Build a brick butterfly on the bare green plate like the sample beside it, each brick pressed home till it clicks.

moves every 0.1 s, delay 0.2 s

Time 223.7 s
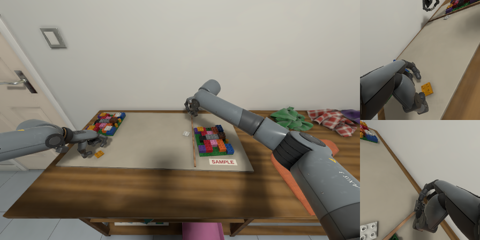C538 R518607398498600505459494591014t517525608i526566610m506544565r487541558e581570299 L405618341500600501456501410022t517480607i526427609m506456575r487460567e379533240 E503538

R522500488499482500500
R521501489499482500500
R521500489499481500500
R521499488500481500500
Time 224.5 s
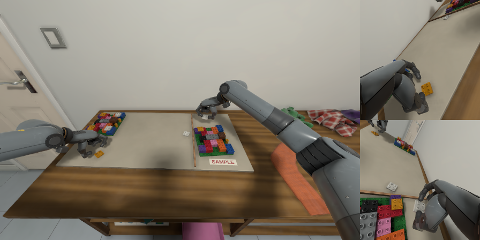C538 R538607387496600502415495553014t517525608i526566610m506544565r487541558e593570293 L405618341500600501456501410022t517480607i526427609m506456575r487460567e379533240 E503538

R520501489500482500500
R520503489500482500500
R518509490499484499500
R515516491499487499500
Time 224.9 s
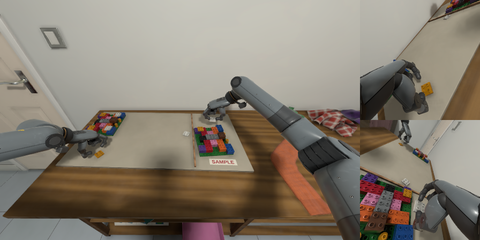C538 R547608382496600501404496527014t517525608i526566610m506544565r487541558e594570293 L406618341500600501456501410022t517480607i526427609m506456575r487460567e379533239 E503538

R509519495500492499500
R503517498500497500500
R501512499
R501506500e500498502
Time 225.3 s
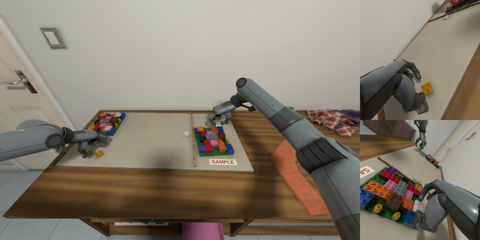C538 R553612379496600500400496509014t517525608i526566610m506544565r487541558e593571294 L406618341500600501456501410022t517480607i526427609m506456575r487460567e379533240 E503538

R500502500
hold
hold
Rt501502499i500494497r500501499
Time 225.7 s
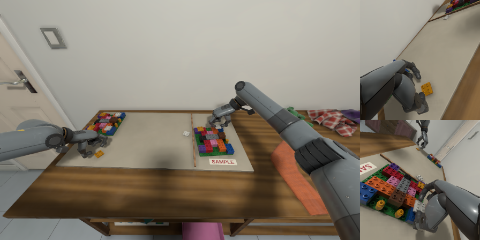C538 R554617379496600499400496508014t517525608i526566610m506544565r487541558e593571294 L406618341500600501456501410022t517480607i526427609m506456575r487460567e379533239 E503538

R500501500
hold
R500500500
hold
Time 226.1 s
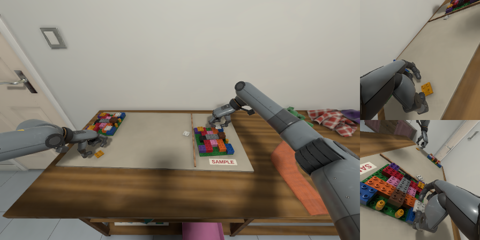C538 R553617379496600499400496508014t518525608i526566610m506544565r487542558e593571294 L406618341500600501456501410022t517480607i526427609m506456575r487460567e379533240 E503538

hold
R500501500
R500502500
R501503500
R501503500
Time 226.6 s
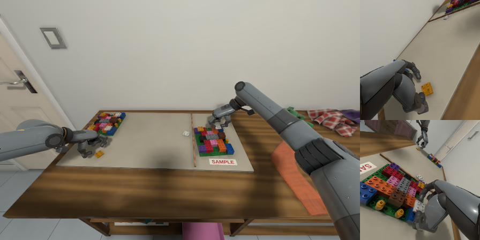C538 R553617379496600499400496508014t518525608i526566610m506544565r487542558e593571294 L405618341500600501456501410022t517480607i526427609m506456575r487460567e379533240 E503538

R500503500
R500503500
hold
R500501500
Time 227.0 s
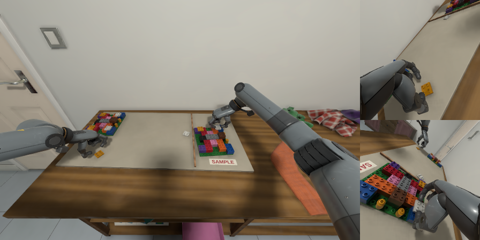C538 R554618379496600499400496508014t518525608i526566610m506544565r487542558e592572294 L405618341500600501456501410022t517480607i526427609m506456575r487460567e379533239 E503538

R500502500
hold
R500502500499501500500
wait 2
R501504500t500504498i499493497r500500501
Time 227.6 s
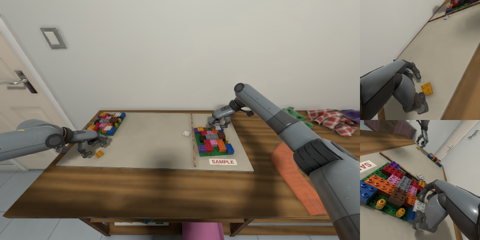C538 R554619379496600499400496509014t517524608i526566610m506544565r487542558e592572294 L406618341500600501456501410022t517480607i526427609m506456575r487460567e379533240 E503538

R501507500t501508497i499490495
R501509500t501510496i499488494r500501500
R501511500m500501499r500500499
R501512500
R501514500t501510497i499487494m500501498r500500499
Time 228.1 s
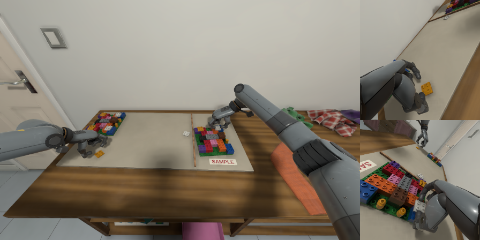C538 R554620379496600499400496509014t517525608i526566609m506544565r487542558e592572294 L406618341500600501456501410022t517480607i526427609m506456575r487460567e379534240 E503538

R501515500
R501514500
R501511500
R500507500
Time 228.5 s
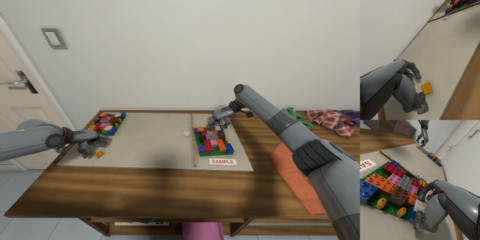C538 R554620380497600500400497509015t517525607i526567609m506545563r486543557e592573295 L406618341500600501456501410022t517480607i526427609m506456575r487460567e379534241 E503538

R500504500
R500502500
hold
R500502500
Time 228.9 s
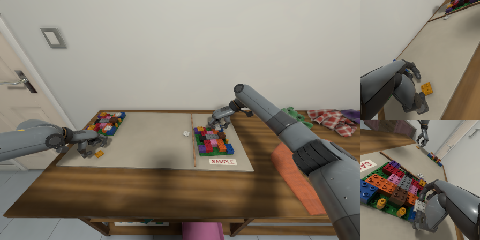C538 R554620379497600499400497509015t517525607i526566609m506545563r486543557e592572294 L406618341500600501456501410022t517480607i526427609m506456575r487460567e379533240 E503538

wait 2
R500500500t501505498i500493497
R500499500t500499500i500499500
R500497502i500501500
R500495503t500498500i500502500
R500495502t501503499i500497498m500498511r500498509
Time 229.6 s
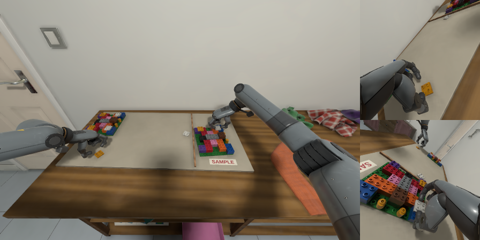C538 R554619379497600499400497509015t517525608i526566610m506545563r486543557e592572294 L405618341500600501456501410022t517480607i526427609m506456575r487460567e379533239 E503538

Rt501505499i500494498m500498508r500498507
Rm500499504r500499503
Rt500502501i500500501m500501504r500499504
Rt499500500i500500501r500499503
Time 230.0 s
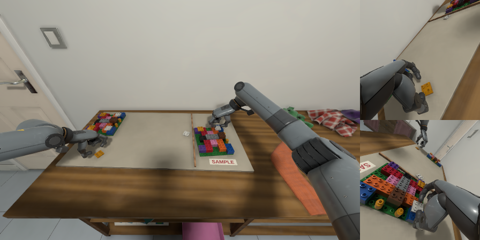C538 R554618380496600499400497509010t518527607i525563608m506543571r487541564e591571294 L406618341500600501456501410022t517480607i526427609m506456575r487460567e379533239 E503538

Rt499499501i500502501
Rt499500500m500500502
hold
R501502500t500501500
R501505500
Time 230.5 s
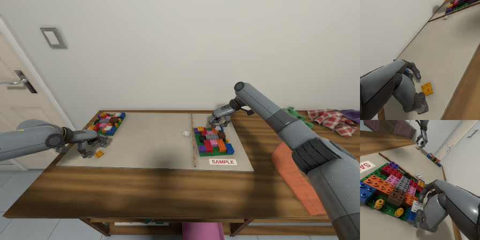C538 R554618380496600499400496509009t517528608i525564609m506544575r487540566e591571294 L405618341500600501456501410022t517480607i526427609m506456575r487460567e379533239 E503538

R500507500
R500507500
R501509500
R501512500
